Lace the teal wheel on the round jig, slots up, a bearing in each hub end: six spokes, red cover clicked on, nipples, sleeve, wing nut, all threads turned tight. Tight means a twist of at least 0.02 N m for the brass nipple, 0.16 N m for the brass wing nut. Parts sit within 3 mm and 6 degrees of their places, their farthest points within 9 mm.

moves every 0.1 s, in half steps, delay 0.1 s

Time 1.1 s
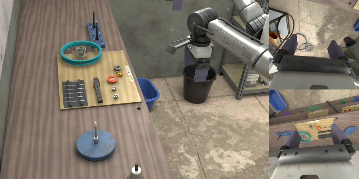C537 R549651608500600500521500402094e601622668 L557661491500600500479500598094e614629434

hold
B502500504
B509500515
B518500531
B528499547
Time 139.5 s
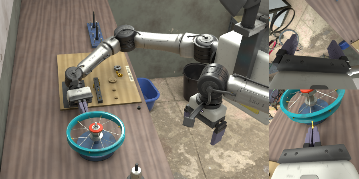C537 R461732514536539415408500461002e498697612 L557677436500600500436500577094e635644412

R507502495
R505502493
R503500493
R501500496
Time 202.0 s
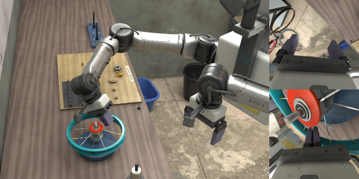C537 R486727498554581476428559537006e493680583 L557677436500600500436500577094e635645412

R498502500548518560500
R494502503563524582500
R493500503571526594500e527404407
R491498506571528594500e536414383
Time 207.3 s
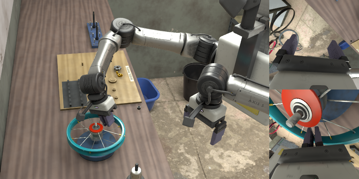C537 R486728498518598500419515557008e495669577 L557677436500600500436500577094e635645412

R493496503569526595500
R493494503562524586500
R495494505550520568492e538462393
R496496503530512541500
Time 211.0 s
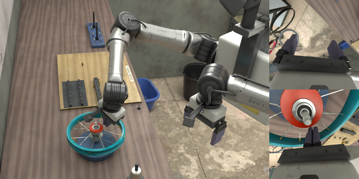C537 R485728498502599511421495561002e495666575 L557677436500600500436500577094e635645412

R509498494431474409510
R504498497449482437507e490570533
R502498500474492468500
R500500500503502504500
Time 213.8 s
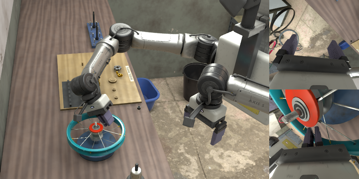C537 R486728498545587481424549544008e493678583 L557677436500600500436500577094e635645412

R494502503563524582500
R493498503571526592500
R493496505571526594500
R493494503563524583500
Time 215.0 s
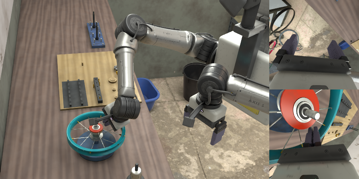C537 R484727499462579547447439559002e503655551 L557677436500600500436500577094e635645412

R504506497447480429500
R506504497431474409500
R507502497429472406500
R509500494426472404500
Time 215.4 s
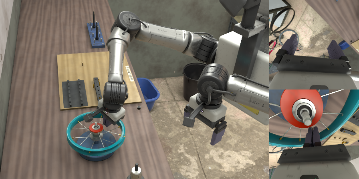C537 R486728498511599505420506559002e495666574 L557677436500600500436500577094e635645412

R507498495429474410510
R504498497449482437507
R502498500473492467500
R502498498489496486500
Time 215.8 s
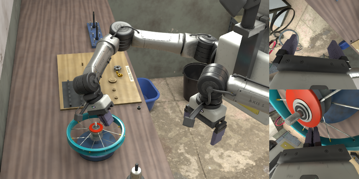C537 R487727497553582477428558538011e493681583 L557677436500600500436500577094e635645412

hold
hold
hold
hold
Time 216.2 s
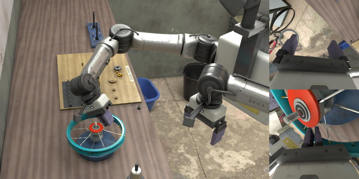C537 R487727497556579476430561535009e493682583 L557677436500600500436500577094e635645412

hold
R498502502522510530500e502460491
R496504503546518560500
R494500501561524582500
R493502503568526589500e526402415
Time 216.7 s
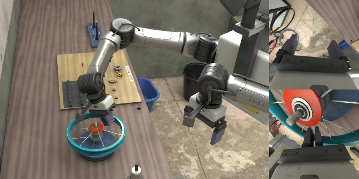C537 R486728498516599501420513558009e494670578 L557677436500600500436500577094e635644412

R493498505568526589500e536408393
R493496505563524583500e537440385
R494494503552520569500e528478403
R496496503539514554492
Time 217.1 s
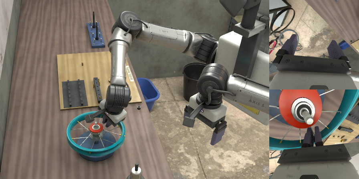C537 R485728499468585541441448561009e501657557 L557677435500600500436500577094e635644412

R498498502522508530500
hold
hold
hold
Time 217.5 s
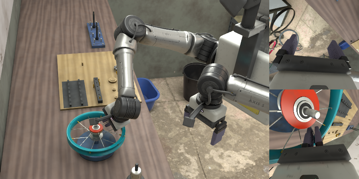C537 R484727499461579547447439559004e503657551 L557677436500600500436500577094e635645412

hold
R500502500497498493500
R502504498474490462500
R504506497447480429500
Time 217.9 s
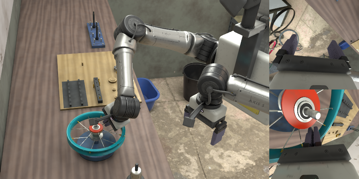C537 R485728498474589536435456562003e501658556 L558677435500600500436500577094e635645412

R506504497432474411500
R507500497427472406500
R509500494426472404500
R507498497429474410510
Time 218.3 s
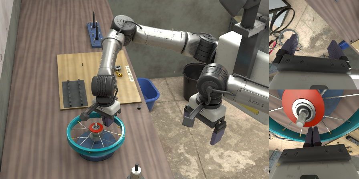C537 R486728498535593489421536549002e494673579 L557677436500600500436500577094e635645412

R504498497449482437507
R502498500475492468500
R500500500503502504500
R498502500525510532500e504456489
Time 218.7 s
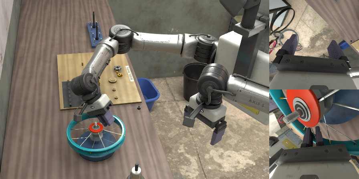C537 R487728498552583478427556539011e493682583 L557677436500600500436500577094e635645412

R496502501547518562500
R493502503563524582500
R493500503571526592500
R493498505571528594500
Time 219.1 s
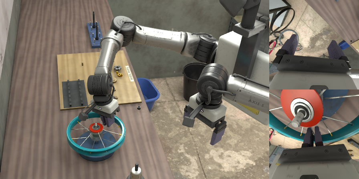C537 R485728498494598518424484563009e495665572 L557677436500600500436500577094e635645412

R495494505563524583500e540438380
R494494503550518568492
R496496503530510541500
hold
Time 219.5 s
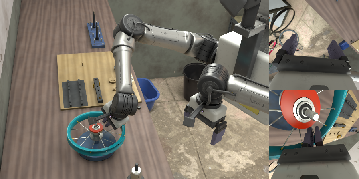C537 R484727499462580547446440559005e502657552 L558677435500600500436500577094e635645412

hold
hold
hold
R502502500495500493500
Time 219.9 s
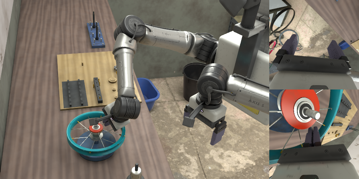C537 R484727499461579547447439558002e503657551 L557677436500600500436500577094e635645412

R502504498472490463500
R504504497448480431500
R506504497432474411500
R507502497429472406500
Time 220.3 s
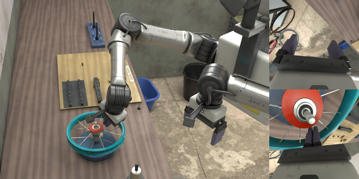C537 R485728498494598518424484563002e496663569 L557677436500600500436500577094e635645412

R509500494426472404500
R507498497429474410510
R504498499449482435507e492566534
R502498500475492468500
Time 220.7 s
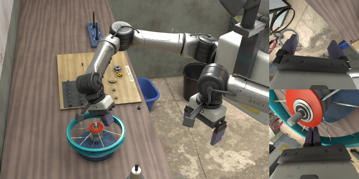C537 R486728498551583478427555539007e493681583 L557677436500600500436500577094e635645412

R500500498505502507500
R498502500530510537500
R496502503549518564500
R493502503563526583500
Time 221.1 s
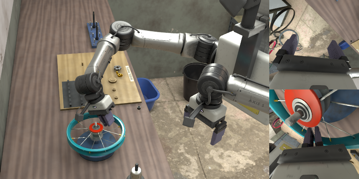C537 R486728498524597495419523555008e493674580 L557677436500600500436500577094e635645412

R493500503569528594500
R493496503569526593500e536420381
R494496503558522576500e539442386
R496496503544516557492
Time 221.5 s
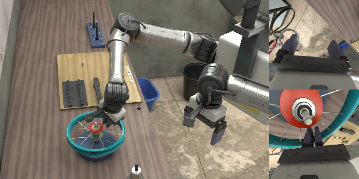C537 R485728499470587538438452562008e500658559 L558677435500600500436500577094e635645412

R497498505527510535500
R498496502514504518500
R498498502505502507500
R500500500
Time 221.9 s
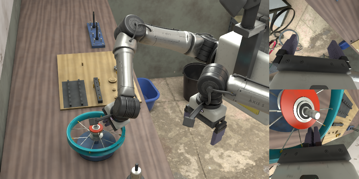C537 R484727499461579547447439559003e503656551 L557677436500600500436500577094e635645412

hold
hold
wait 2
R502504498472490463505
R505506495445478427500
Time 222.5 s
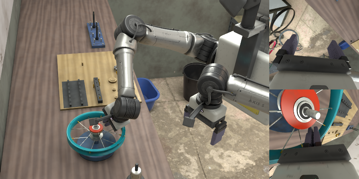C537 R485728498468585542440447561003e501657555 L558677435500600500436500577094e635645412

R504504499429474408500
R506502497429472406505
R509500494426472404500
R509498494429474410500
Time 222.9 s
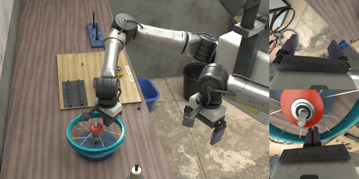C537 R486728498519598500419516557003e494673579 L557677436500600500436500577094e635645412

R504496499449482437500e493564536
R500498500473492465500
R500498500489496486500
R500500500
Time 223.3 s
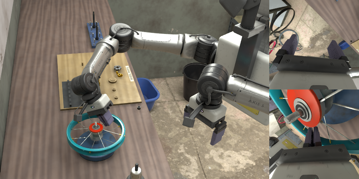C537 R487727497556579476430561536003e493682583 L557677436500600500436500577094e635645412

hold
hold
hold
hold
R500500500500500500510
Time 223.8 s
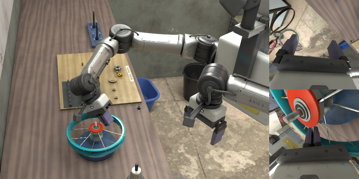C537 R487727497556579476429561536003e493682583 L557677436500600500436500577094e635645412

R500500500500500500506
hold
hold
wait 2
R500502500516506519500
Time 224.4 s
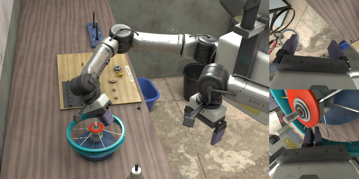C537 R487727497556579476429561536009e493682583 L557677436500600500436500577094e635645412

R498504500541516553500
R494502501561524582500
R493500503569526593500
R491498506572528596500
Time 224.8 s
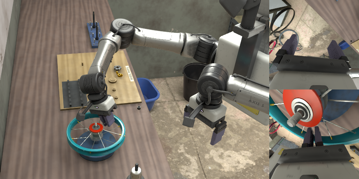C537 R486728498518598499419515557009e495667575 L557677436500600500436500577094e635645412

R491496506574528596500
R495494505560522578491e541450378
R498496502536514548500
R498498502517506523500
